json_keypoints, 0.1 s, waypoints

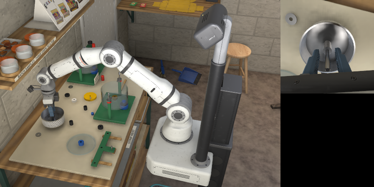R 709 55 91, 1 0 -100, 35 -94 1, 32. Base. Camera -57 1167 1166, 20 -77 -60, -96 -26 1
{"arm": {"points": [707.4, 55.3, 211.1, 699.6, 79.3, 91.0, 717.6, 30.5, 91.3]}, "base": [0.0, 0.0, 0.000]}

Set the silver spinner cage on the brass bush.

{"arm": {"points": [707.5, 55.3, 194.8, 699.8, 79.3, 74.6, 717.8, 30.5, 75.0]}}
